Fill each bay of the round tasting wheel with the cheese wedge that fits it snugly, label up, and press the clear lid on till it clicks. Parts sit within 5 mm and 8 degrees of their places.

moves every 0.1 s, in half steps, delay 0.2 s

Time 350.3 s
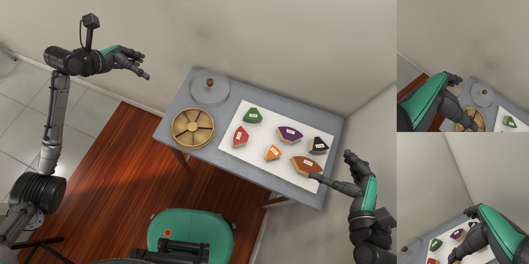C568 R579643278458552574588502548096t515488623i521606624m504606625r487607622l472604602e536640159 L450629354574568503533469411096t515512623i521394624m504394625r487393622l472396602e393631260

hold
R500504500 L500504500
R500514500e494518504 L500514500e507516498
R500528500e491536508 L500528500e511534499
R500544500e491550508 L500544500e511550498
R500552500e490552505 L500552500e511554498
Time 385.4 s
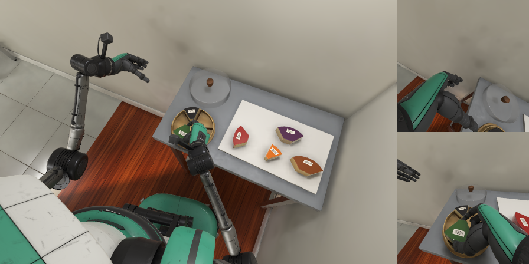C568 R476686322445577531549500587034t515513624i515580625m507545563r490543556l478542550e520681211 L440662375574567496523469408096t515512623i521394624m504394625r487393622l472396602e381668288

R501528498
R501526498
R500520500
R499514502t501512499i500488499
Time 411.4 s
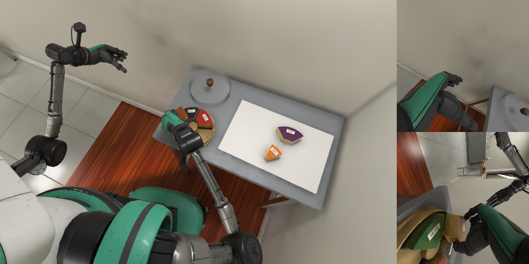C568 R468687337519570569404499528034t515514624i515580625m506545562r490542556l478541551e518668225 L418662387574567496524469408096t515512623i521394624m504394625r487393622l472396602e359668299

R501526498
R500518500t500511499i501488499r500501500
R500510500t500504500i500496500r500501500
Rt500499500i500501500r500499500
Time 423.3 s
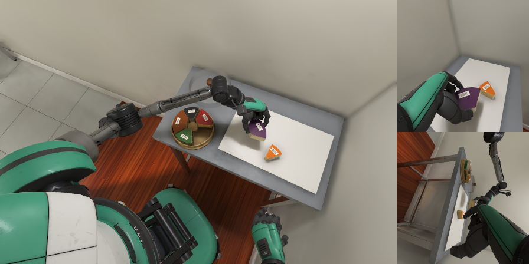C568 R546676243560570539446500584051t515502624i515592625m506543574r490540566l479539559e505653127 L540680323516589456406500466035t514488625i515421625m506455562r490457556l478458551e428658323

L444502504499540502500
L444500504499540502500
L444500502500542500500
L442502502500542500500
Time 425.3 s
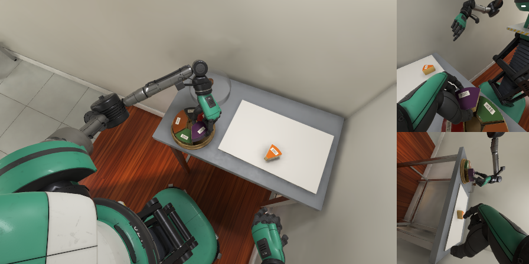C568 R546676243560570539446500584051t515502624i515592625m506543574r490540566l479539559e505653127 L491685325466588467431500573034t514488624i515421625m506455562r490457556l478458551e417653329

L503516499498500499500
L503522499
L503526499
L503528499
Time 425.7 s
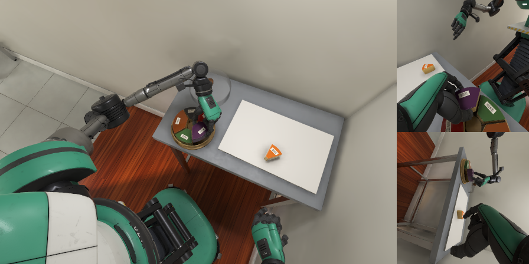C568 R546676243560570539446500584051t515502624i515592625m506543574r490540566l479539559e505653127 L491687325466588467431500573034t514488624i515421625m506455562r490457556l478458551e417654329

L500528500
L498526499
L500520500
L500514500t501489499i501512499
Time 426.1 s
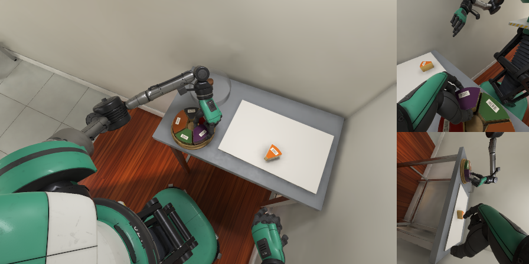C568 R546676243560570539446500584051t515502624i515592625m506543574r490540566l479539559e505653127 L492693325466588467431501573034t514488624i515421625m506455562r490457556l478458551e418655328

L500506500t500496500i500504500
Lt500501500i500499500
L500500500498500499500t500501500i500499500
Lt500502500i500498500
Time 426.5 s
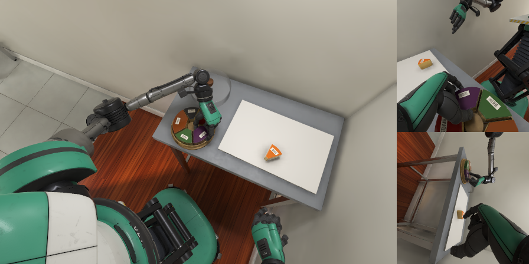C568 R546676243560570539446500584051t515502624i515592625m506543574r490540566l479539559e505653127 L492696325466588467431501573035t515488624i514421626m506455562r490457556l478458551e418656327

Lt500502500i500498500
Lt500503500i500497500
Lt500502500i500497500m500501503r500501502l500501501
Lt500501500m500501506r500501504l501503503
Lt501499500m500500507r500503505l501502505
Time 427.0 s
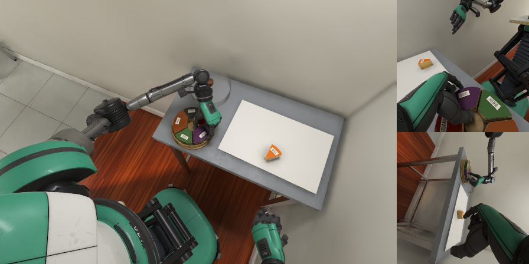C568 R546676243560570539446500584051t515502624i515592625m506543574r490540566l479539559e505653127 L492696325466588466431502573039t514491625i514418626m506455562r490457556l478458551e418656327

Li501500500m500500506r500501506l500501503
Lt500499500m500500505l500500502
Lm500500504r500499503l500500502
L500498500t500502500i500498500r500500502
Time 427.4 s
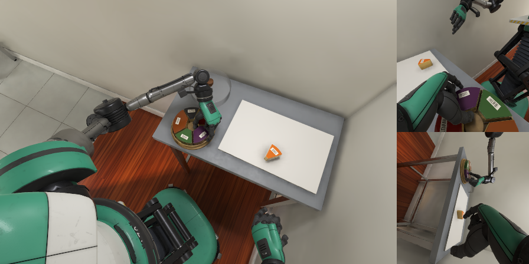C568 R546676243560570539446500584051t515502624i515592625m506543574r490540566l479539559e505653127 L492696325466588466431502573041t515492625i515415626m506456570r490460562l479461556e418656327

L500486500r500500502l501500502
L500472500
L500456506503498497500i500499500l500500502e491482514
L500446513506498494500t500498500i500502500
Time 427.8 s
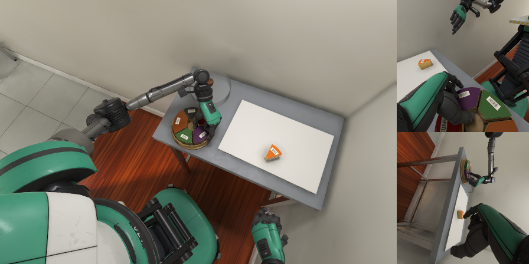C568 R546676243560570539446500584051t515502624i515592625m506543574r490540566l479539559e505653127 L492695325466588466431502573042t515493625i515414626m506456574r490459565l479461558e418656327

L500448525513496487500t500496500i500504500r500501500l500500501
L502458537518496483500i500504500
L503472547522494478500t500496500i500504500
L504482552525494477500t500497500i500504500
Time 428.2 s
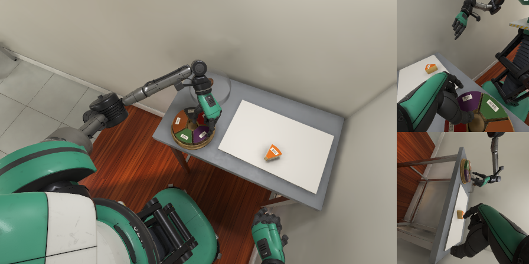C568 R546676243560570539446500584051t515502624i515592625m506543574r490540566l479539559e505653127 L492686328471591470430502571040t515491625i515416626m506456574r490459566l478461560e415652330

L503490554527494475500t500497500
L503490554527494475500t500497500i500504500
L503490554527494475500t500499500i500501500
L505490554528494474500t500499500i500499500
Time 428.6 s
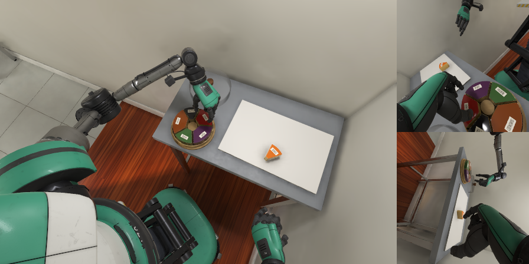C568 R546676243560570539446500584051t515502624i515592625m506543574r490540566l479539559e505653127 L494681339488598486427501569034t515487625i515420626m506456574r490460566l479461560e410650332

L505490554530494474500
L505490554529494476500
L505492554529494476500
L505492554529494476500
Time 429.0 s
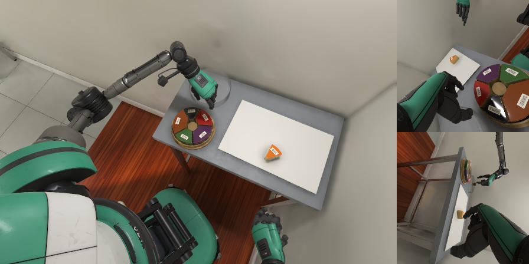C568 R546676243560570539446500584051t515502624i515592625m506543574r490540566l479539559e505653127 L495680350505600504425501566032t515486625i515421626m506456574r490460566l479461560e402649332

L505492554531494477500
L505492554529494478500
L505492554529494478500
L506494551530494479500
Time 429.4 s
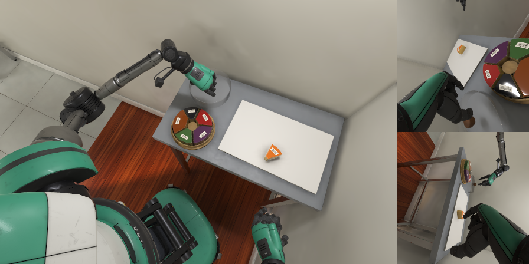C568 R546676243560570539446500584051t515502624i515592625m506543574r490540566l479539559e505653127 L497678364523593528422500562032t515486625i515421626m506456574r490460566l479461560e396648332

L506502544527494482500
L503510535520496486500
L501514523512498489500
L501514511508498494500
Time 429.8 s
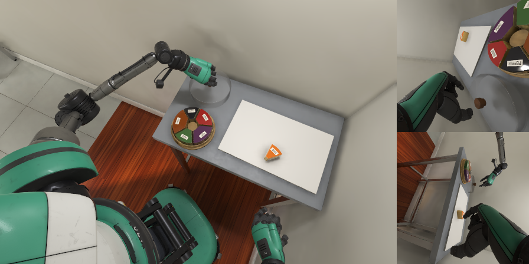C568 R546676243560570539446500584051t515502624i515592625m506543574r490540566l479539559e505653127 L499676376534581547419500559032t515486625i515421626m506456574r490460566l479461560e392649330

hold
L502502501
hold
hold
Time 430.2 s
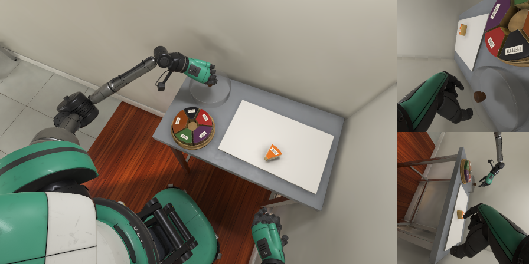C568 R546676243560570539446500584051t515502624i515592625m506543574r490540566l479539559e505653127 L499679379537576553418500557032t515486625i515421626m506456574r490460566l479461560e391651329

L500508500
L501518503t500499500i500501500
L501534504
L502546507t500497500i500503500
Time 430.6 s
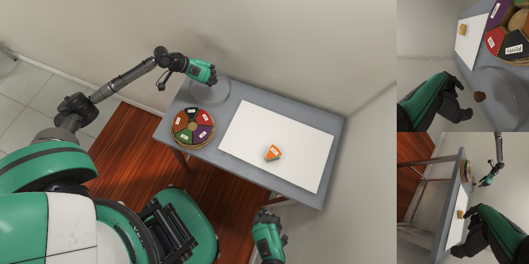C568 R546676243560570539446500584051t515502624i515592625m506543574r490540566l479539559e505653127 L499679379537576553418500557032t515486625i515421626m506456574r490460566l479461560e391651329

L500548506t500496500i500504500
L501540503t501488498i501512498m500500498r500499498l500499498
L500528500t500497500i500503500m500500501r500500501l501500500
L500518500t500493499i500507499m500501500r499500500l501500500
